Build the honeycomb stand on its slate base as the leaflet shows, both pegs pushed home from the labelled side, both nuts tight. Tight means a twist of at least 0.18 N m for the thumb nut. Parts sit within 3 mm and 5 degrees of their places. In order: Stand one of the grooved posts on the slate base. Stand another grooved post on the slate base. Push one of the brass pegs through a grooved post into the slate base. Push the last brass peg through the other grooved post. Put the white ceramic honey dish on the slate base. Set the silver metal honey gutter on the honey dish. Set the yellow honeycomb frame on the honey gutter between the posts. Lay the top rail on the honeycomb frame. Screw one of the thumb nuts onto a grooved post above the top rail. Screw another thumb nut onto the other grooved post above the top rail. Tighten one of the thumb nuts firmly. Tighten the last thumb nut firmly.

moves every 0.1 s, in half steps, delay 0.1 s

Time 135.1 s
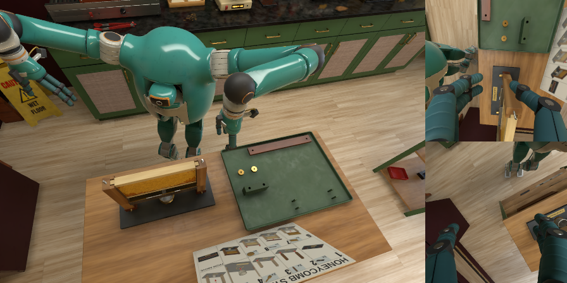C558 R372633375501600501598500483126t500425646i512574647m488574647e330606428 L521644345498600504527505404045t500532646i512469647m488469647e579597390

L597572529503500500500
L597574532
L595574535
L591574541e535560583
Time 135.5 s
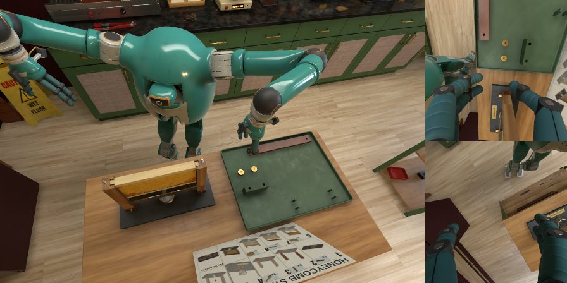C558 R372633375501600501598500483126t500425646i512574647m488574647e330606428 L542660351497600505527506404045t500532646i512469647m488469647e592611405

L587574546501500498500e526560584
L585576550e519556589
L587578551e510550590
L585576552e502544587
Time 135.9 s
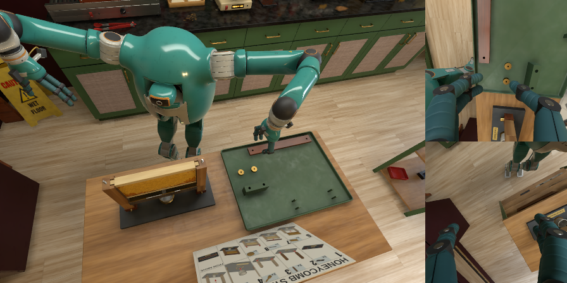C558 R372633375501600501598500483126t500425646i512574647m488574647e330607428 L561676361498600506527506404045t500532646i512469647m488469647e598623424

L584574554e495522584
L585574557503500500500e489492575
L583572556e484464562
L577564551e483452545
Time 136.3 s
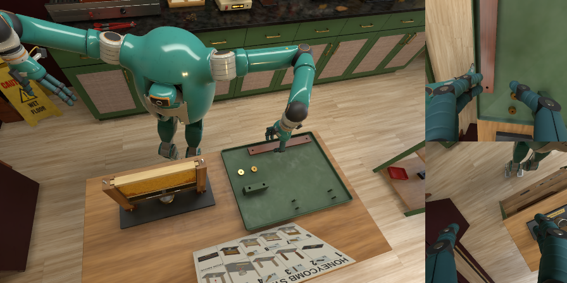C558 R372633375500600501598500483126t500425646i512574647m488574647e330606428 L579692373497600507527507404045t500532646i512469647m488469647e597628442

L566556546e484452526
L549542534e490460510
L531528522e493472500
L515512510e497484498
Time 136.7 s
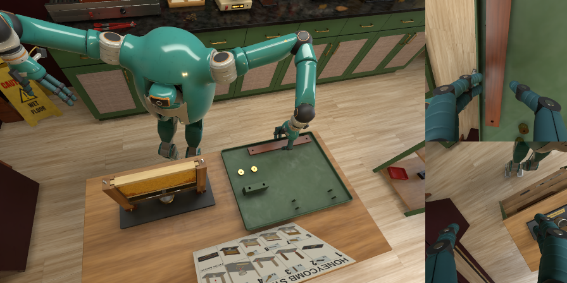C558 R372633375500600501598500483126t500425646i512574647m488574647e330607428 L594705382497600507527508404045t500532646i512469647m488469647e594618448

hold
hold
hold
L500506497i500499500m500499500
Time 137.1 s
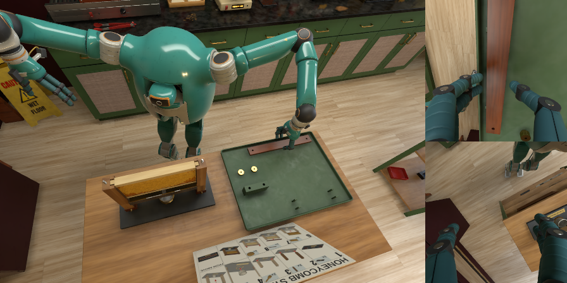C558 R372633375500600501598500483126t500425646i512574647m488574647e330606428 L595706384497600507527508404045t500532646i512469647m488469647e594616447

L499514494e501490484
L498522496e502484477
L498528496
L498524499
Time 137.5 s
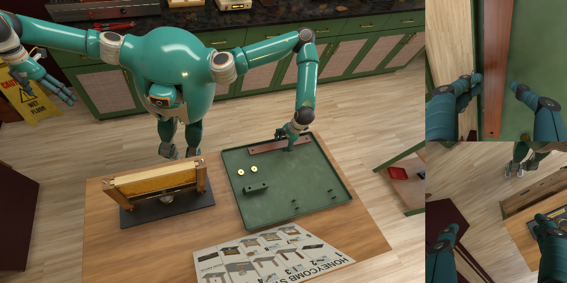C558 R372633375500600501598500483126t500425646i512574647m488574647e330606428 L595710383497600508527508404046t500532646i512469647m488468647e594615444

L500516500
hold
hold
hold
Lt500491500i500509500m500508500
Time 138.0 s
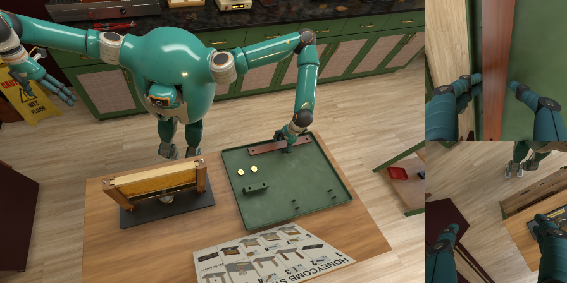C558 R372633375500600501598500483126t500425646i512574647m488574647e330606428 L595713383497600507527508404046t500532646i512469647m488469647e595614442

L500502500t500488500i500512500m500512500
L500502500t500487500i500513500m500512500
Lt500494498i500505499m500504499
Lt500481492i500514494m500513495
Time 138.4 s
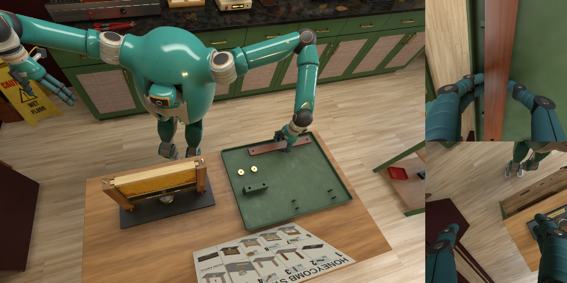C558 R372633375500600501598500483126t500425646i512574647m488574647e330606428 L595713383497600507527508404035t500527647i512474648m488474648e595614442

Lt500470485i500523490m500522491
Lt500467483i500526489m500525490
Lt500467484i500527490m500526490
Lt500468485
hold
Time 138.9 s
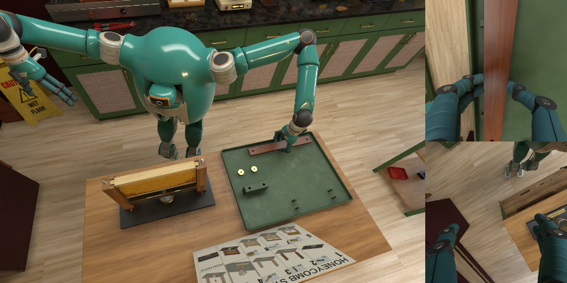C558 R372633375500600501598500483126t500425646i512574647m488574647e330606428 L595713383497600507527508404033t500525645i512474647m488474646e595614442

hold
L500492500
L498482499
L497468498
L492456494
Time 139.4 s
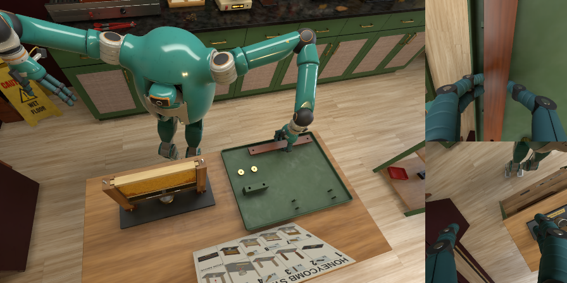C558 R372633375500600501598500483126t500425646i512574647m488574647e330606428 L595711383497600507527508404033t500525645i512474647m488474646e594614443

L479442485
L463434472e499502502
L444430458e504504483
L431426449e509502467
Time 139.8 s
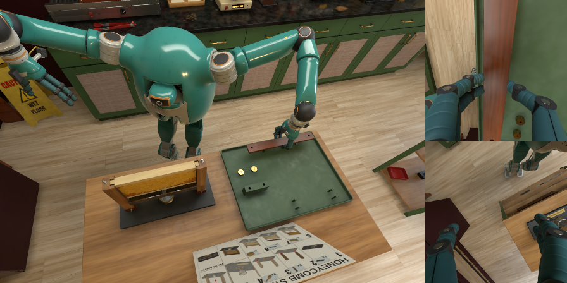C558 R372633375500600501598500483126t500425646i512574647m488574647e330606428 L589698378498600507527508404033t500525645i512474647m488474646e593613445

L423426446e509500452
L416428446e510500441
L411430450e507500434
L406430456e505500430
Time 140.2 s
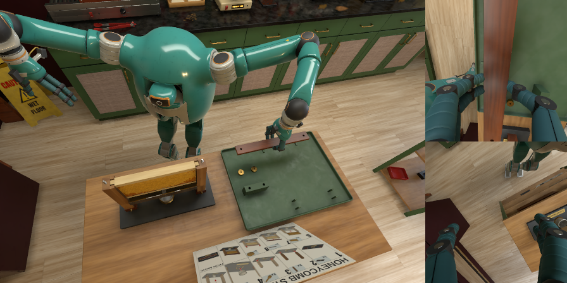C558 R372633375500600501598500483126t500425646i512574647m488574647e330607428 L572682367498600507527507404033t500525645i512474647m488474646e595614436

L402436466
L400436469
L397440472
L396438471
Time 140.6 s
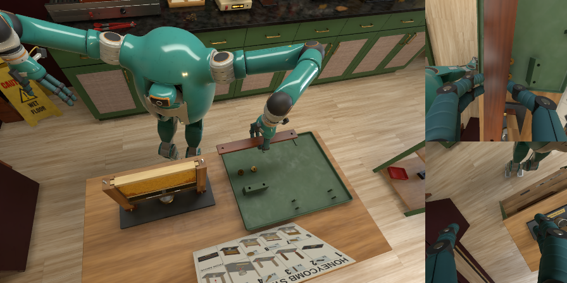C558 R372633375500600501598500483126t500425646i512574647m488574647e330607428 L551668360498600507527507404033t500525645i512474647m488474646e595613420

L397438469
L395440468
L396442464e449480396
L395442461e436472399
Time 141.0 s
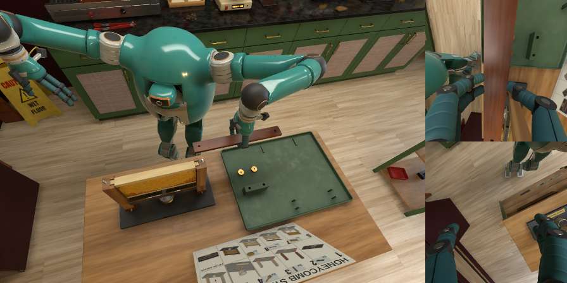C558 R372633375500600501598500483126t500425646i512574647m488574647e330607428 L528655353498600507527508404033t500525645i512474647m488474646e589610398

L398444458e428468408
L397448455
L398450453
L397452452
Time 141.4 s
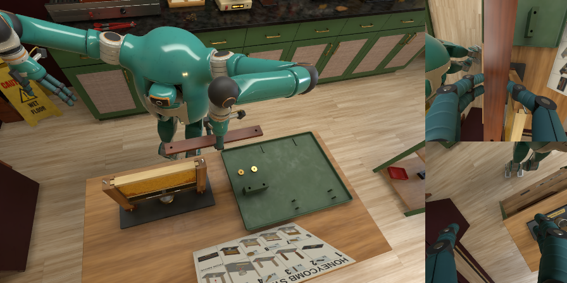C558 R372633375500600501598500483126t500425646i512574647m488574647e330606428 L506644344498600508527508404033t500525645i512474647m488474646e574604377

L397462448
L399474442
L402488434
L404498431
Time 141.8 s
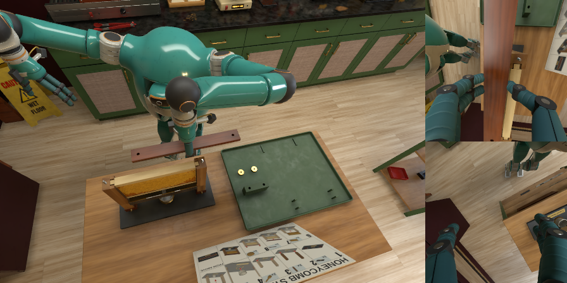C558 R372633375500600501598500483126t500425646i512574647m488574647e330606428 L484636332498600508527508404033t500525645i512474647m488474646e552600362

L412506434
L425508440
L446508455
L466506471
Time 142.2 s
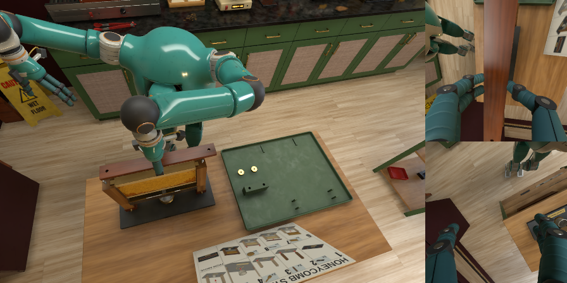C558 R372633375500600501598500483126t500425646i512574647m488574647e330606428 L466637319498600508527509404033t500525645i512474647m488474646e530600355

L486502485
hold
hold
L500500500498498499500
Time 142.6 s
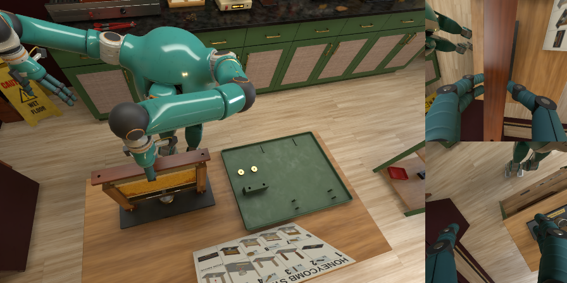C558 R372633375500600501598500483126t500425646i512574647m488574647e330606428 L463638316497600508527508404033t500525645i512474647m488474646e523601354

hold
L500498500500500500500
hold
L500500500
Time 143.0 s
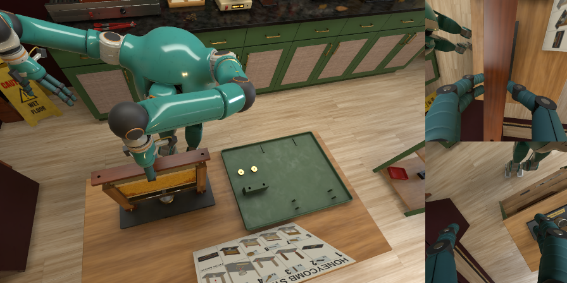C558 R372633375500600501598500483126t500425646i512574647m488574647e330606428 L463638316498600507527508404033t500525645i512474647m488474646e523601354

L500504500
L500510500
L500514500
L500518500502502501500
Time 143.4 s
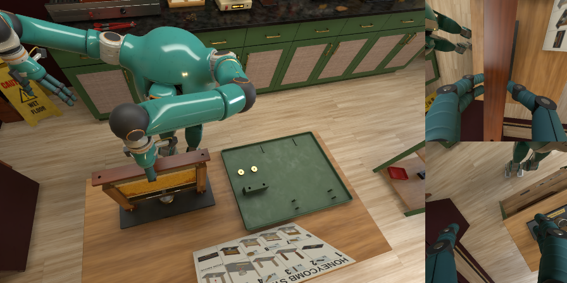C558 R372633375500600501598500483126t500425646i512574647m488574647e330606428 L463639316498600507527508404033t500525645i512474647m488474646e524601353

L500518500
L500516500
L500512500
L500510500
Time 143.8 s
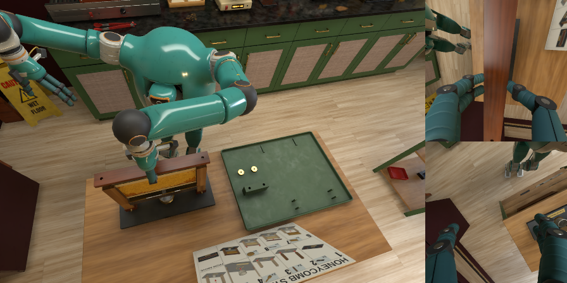C558 R372633375500600501598500483126t500425646i512574647m488574647e330606428 L463643316497600508526508404033t500525645i512474647m488474646e525603353

L500508500
L500506500
L500504500
hold
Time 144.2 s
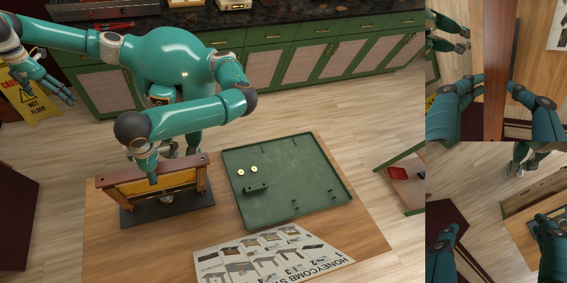C558 R372633375500600501598500483126t500425646i512574647m488574647e330606428 L463645316497600508526508404033t500525645i512474647m488474646e525604352

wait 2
L500502500
L500508500
L500512500
L500514500
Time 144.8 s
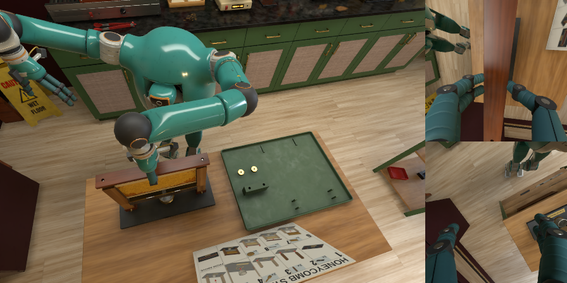C558 R372633375500600501598500483126t500425646i512574647m488574647e330606428 L463646316497600508526508404033t500525645i512474647m488474646e525605352

L500512500
L500510500
hold
L500502500
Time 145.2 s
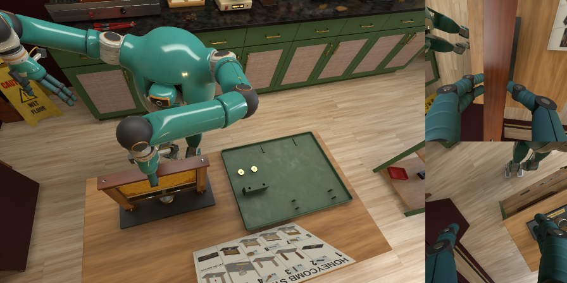C558 R372633375500600501598500483126t500425646i512574647m488574647e330606428 L463648316497600508526508404033t500525645i512474647m488474646e526606352

hold
hold
R512506501500488500500t500508500i500492500m500492500 Lt500483494i500514496m500514496
R526516498500474500500t500512500i500488500m500488500 L500500500t500501500i500501500m500501500
R546530498500456500500t500511500i500489500m500489500 L500494500t500501500i500499500m500499500
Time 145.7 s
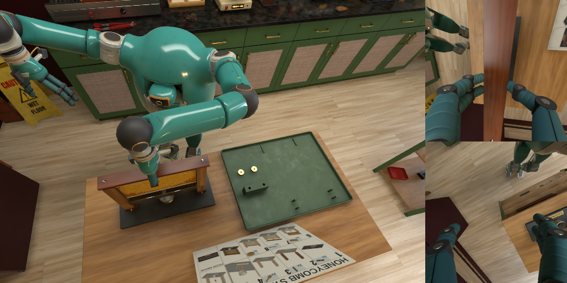C558 R373634375500600501599500488122t500430646i512569647m488569647e330607428 L463648316497600508526508404034t500525645i512474647m488474647e526606352

R563540498501440498500t500509499i500490499m500490499 L503486500t500502500i500497500m500497500
R577548498500424497500t500507500i500489500m500489500 L513476506500496500500t500502500i500496500m500496500
R587554498500416497500t500506500i500489500m500489500 L527468514500492500500t500506500i500494500m500494500
R590556497498414499500t500506500i500488500m500488500e525516432 L550470526498484499500t500506500m500496500
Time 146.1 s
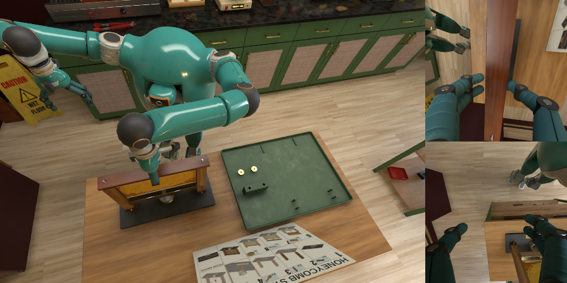C558 R387643375501600501593499536096t500442646i512555647m488555647e332609420 L465645317497600508528509404041t500529645i512470647m488470647e527605352

R590556497500412500500t500507500i500489500m500489500e530518429 L575474536498476499500i500497500e581478527
R592556498501412498500t500507500i500489500m500489500e537522423 L597480546500470497500i500499500e602480539
R592556498500412497500t500508500i500488500m500488500 L610486552500466497500
R590558497500412497500t500509500i500488500m500488500 L613494555500464497500
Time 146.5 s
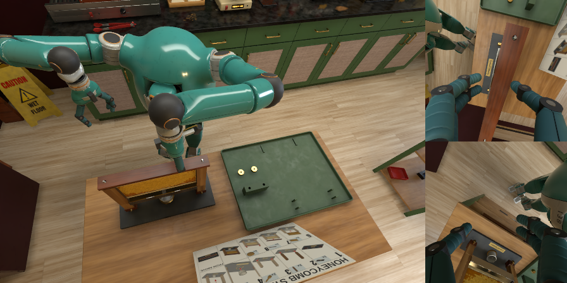C558 R407655374501600502552498585074t500449646i512541647m488541647e338613404 L482640325497600506546506411049t500534645i512467647m488467647e543600358

R590554497500414497500t500509500i500488500m500488500 L613496555501464498500
R583552500498422499500t500509500i500495500m500495500 L608512548501464498500
R572544499498432499500t500511500i500495500m500495500 L602532542501464496500
R553534498500448500500t500512500e545520461 L594556534501464496500
